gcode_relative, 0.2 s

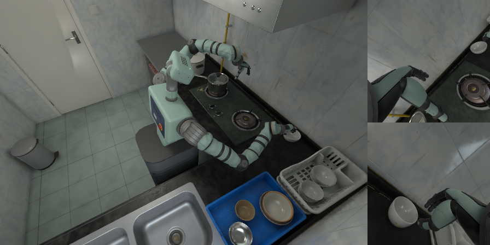R 688 -386 128, 45 -13 -88, 85 -23 47, 28, tips 13 19 105, 18 60 105, 4 59 105. L 530 -24 402, 0 0 -100, -100 0 0, 81, tips 13 10 103, 18 -89 104, 3 -90 105. Base. Camera -180 -696 1061, 25 59 -77, 89 -44 -5

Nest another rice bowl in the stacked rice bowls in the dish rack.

T1 G91 G1 X14.1 Y12.3 Z-25.8 A0.0 B0.1 C2.0 S27.8
